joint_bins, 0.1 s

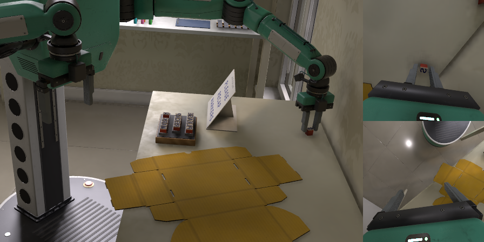R joints 127 69 -109 119 -71 98 -131, 459 -351 274, 0 0 -100, 0 100 0, 110. L joints 93 36 -117 52 108 -71 -24, 761 405 26, 1 -1 -100, 60 80 0, 31. Torso joints 534. Base. Camera 1194 -988 754, -50 73 -47, 81 58 6

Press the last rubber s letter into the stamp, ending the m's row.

128 128 128 128 128 128 128 255 128 128 128 128 128 128 128 0 128 128 128 128
